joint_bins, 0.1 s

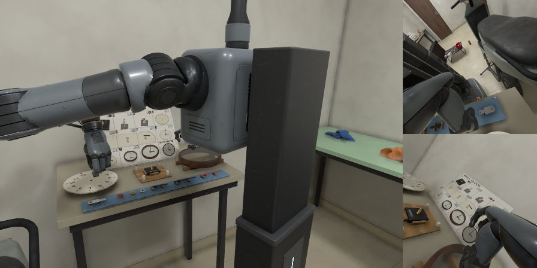R joints -1 68 -45 127 -25 -35 82, 487 -173 110, 41 12 -90, 86 27 43, 26, tips 17 17 107, 27 75 109, 6 44 75, -13 40 66. L joints 36 73 -46 123 96 -103 -123, 411 275 129, 20 3 -98, 98 1 20, 13, tips 17 -26 108, 26 -67 109, 6 -44 75, -13 -41 66. Torso joints 747. Base. Camera -386 535 483, 70 -66 -27, -68 -73 1

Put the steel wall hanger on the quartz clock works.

128 128 128 128 128 128 128 69 128 128 128 128 128 128 128 128 128 128 128 128 127 125 125 125 123 130 126 35 128 128 128 128 128 128 128 128 128 128 128 128 128 128 128 128
